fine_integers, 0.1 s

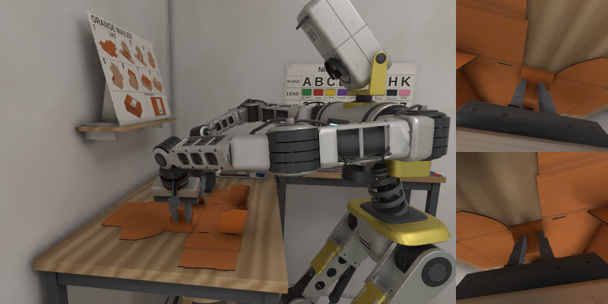R 499 -161 38, 9 39 -92, -98 22 0, 24. L 540 17 40, -9 -40 -91, 97 -22 0, 24. Base. Camera 505 743 349, -12 -98 -18, -99 12 1
49923,-16146,3823,-17507,21814,3677,2373,53996,1671,3953,22220,17702,-4732,2391,0,0,0

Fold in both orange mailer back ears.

50234,-14788,2313,-17406,21690,3856,2372,53683,307,2447,22121,17615,-4839,2390,-9,0,0
